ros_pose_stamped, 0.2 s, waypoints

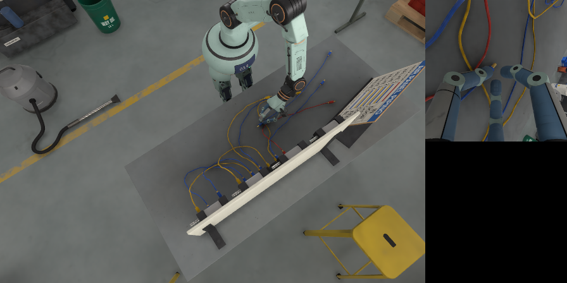R 444 -148 892, 6 -72 -70, -83 -42 37, 14, tips 0 -14 147, 14 8 146, -13 7 147. Base. Camera 835 -601 2083, -35 14 -93, 55 83 -8
pose: {position: {x: 0.4441, y: -0.1477, z: 0.8917}, orientation: {x: 0.818, y: -0.423, z: 0.207, w: 0.331}}
gripper: {position: 0.0142}
thumb: {thumb_x: 0.0000, thumb_y: -0.0143, thumb_z: 0.1465}
index: {index_x: 0.0136, index_y: 0.0082, index_z: 0.1464}
middle: {middle_x: -0.0131, middle_y: 0.0074, middle_z: 0.1466}
base: {forward: 0.0000, left: 0.0000, turn_left: 0.000}

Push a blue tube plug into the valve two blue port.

pose: {position: {x: 0.4449, y: -0.1550, z: 0.8777}, orientation: {x: 0.824, y: -0.408, z: 0.216, w: 0.329}}
gripper: {position: 0.0094}
thumb: {thumb_x: 0.0000, thumb_y: -0.0133, thumb_z: 0.1455}
index: {index_x: 0.0126, index_y: 0.0072, index_z: 0.1454}
middle: {middle_x: -0.0111, middle_y: 0.0063, middle_z: 0.1455}
base: {forward: 0.0000, left: -0.0002, turn_left: 0.000}
